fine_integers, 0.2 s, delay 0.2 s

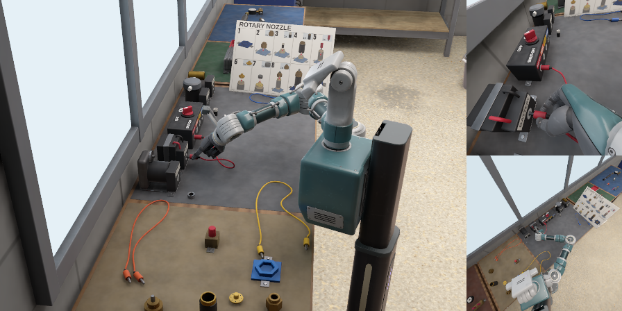R 606 -186 44, 59 39 -71, 23 -92 -31, 3, tips 16 34 125, 16 60 126, 7 45 62, -10 43 56, -22 42 51. Base. Camera -313 1356 1128, 38 -77 -52, -89 -45 0
60601,-18637,4364,-25982,-1586,-9240,325,1558,3419,12473,1642,5987,12577,685,4502,6244,-996,4338,5570,-2178,4182,5086,0,0,0

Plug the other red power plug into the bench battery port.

60919,-18540,4405,-25980,-1577,-9226,0,2273,7109,10644,2339,2353,10559,681,4503,6284,-1035,4302,5578,-2137,4181,5083,1,3,3
